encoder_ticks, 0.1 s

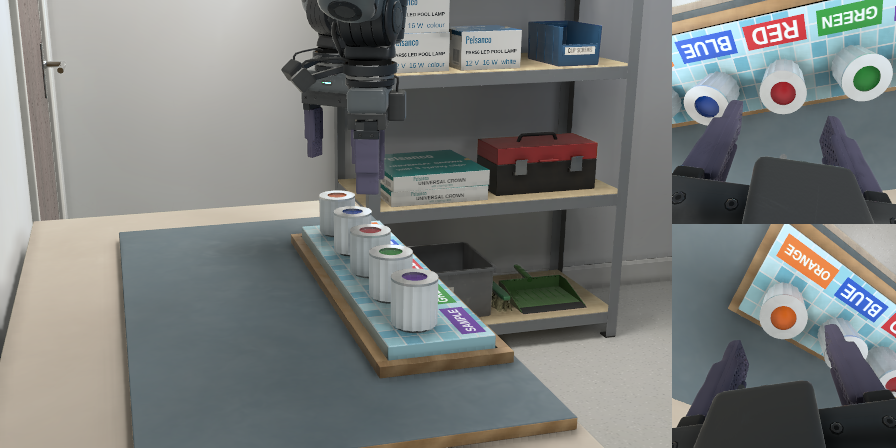R joints 6 3 -93 94 77 -96 152, 141 71 175, 0 -1 -100, -68 73 -1, 70. L joints 17 65 -80 126 -46 -53 -77, 141 261 180, -1 0 -100, 37 93 0, 70. Torso joints 748. Base. Camera 467 1410 474, -22 -93 -29, -97 24 -1
2119,2079,994,3116,2930,953,3779,70,2236,2793,1133,3482,1526,1447,1175,70,748,0,0,2048

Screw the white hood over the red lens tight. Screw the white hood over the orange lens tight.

done
